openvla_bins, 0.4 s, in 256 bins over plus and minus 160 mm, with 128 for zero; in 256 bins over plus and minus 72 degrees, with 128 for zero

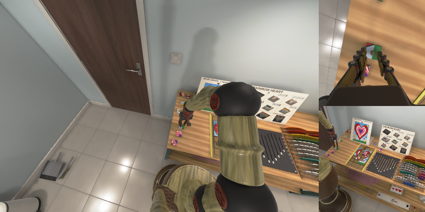R 202 158 933, 0 56 83, 99 -11 7, 27. Base. Camera 905, 0 -56 -83

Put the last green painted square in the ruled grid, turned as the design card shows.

129 131 132 128 128 128 52 128 128 128
